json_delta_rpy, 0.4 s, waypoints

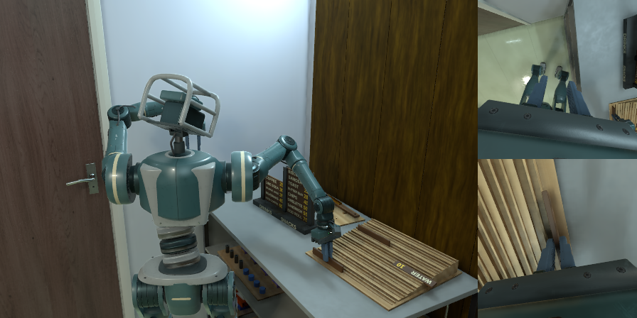R 59 -540 31, -15 -9 -98, -50 87 0, 10. L 416 -11 369, 0 0 -100, 0 -100 0, 36. Base. Camera -1359 -180 918, 95 -2 -32, -2 -100 -1

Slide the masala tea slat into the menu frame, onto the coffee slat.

{"right": {"position": {"x": 0.8, "y": 0.2, "z": 6.3}, "rotation": {"roll": 0.0, "pitch": -0.1, "yaw": 0.1}, "grip": 0.00}, "left": {"position": {"x": 0.0, "y": 0.1, "z": 0.0}}, "base": {"forward": -0.2, "left": 0.0, "turn_left": 0.0}}
